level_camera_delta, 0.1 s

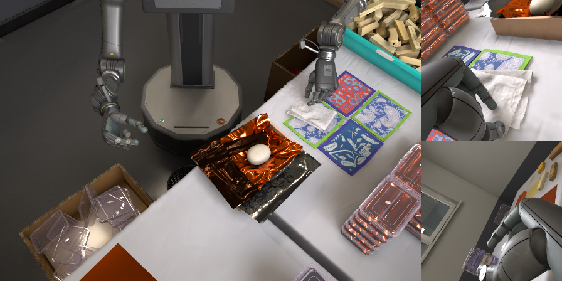R -196 897 600, 90 -18 -41, -41 0 -91, 17, tips 18 31 148, 18 80 149, 7 52 89, -12 48 79, -26 46 71. L 404 1070 895, -17 99 -2, -11 1 99, 10, tips 18 -35 148, 18 -75 149, 7 -52 89, -12 -48 79, -25 -46 71. Camera 1842, 2 84 55, 100 -2 0

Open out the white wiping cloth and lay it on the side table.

R500500500500500500499t500500500i500500500m500500500r500501500l500501499 L500501500500500500497t500496500i500502500m500500500r500500500l500500499
